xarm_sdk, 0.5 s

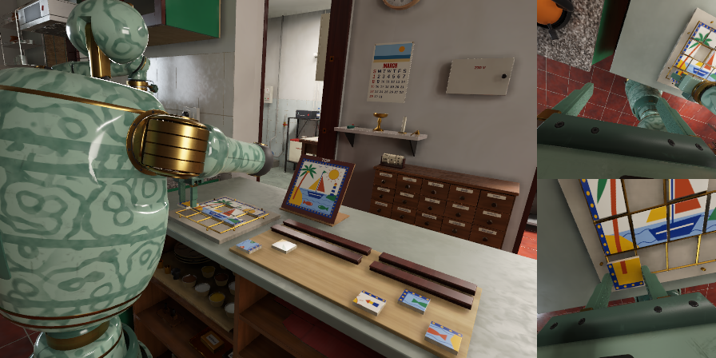R 411 77 59, -1 -1 -100, -12 -99 1, 51. L 400 305 294, 0 0 -100, 0 -100 0, 110. Base. Camera -278 -662 413, 82 50 -26, 53 -84 6
right.set_servo_cartesian([410.7, 77.3, 58.8, 179.6, 0.3, -7.0])
right.set_gripper_position(395)
left.set_servo_cartesian([400.2, 304.5, 294.1, -180.0, 0.0, 0.1])
left.set_gripper_position(850)
base.move(0.0, 0.0, 0.0)

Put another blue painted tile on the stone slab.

right.set_servo_cartesian([412.8, 81.2, 47.7, 180.0, 0.2, -7.0])
right.set_gripper_position(349)
left.set_servo_cartesian([400.1, 304.0, 294.3, -180.0, 0.0, 0.1])
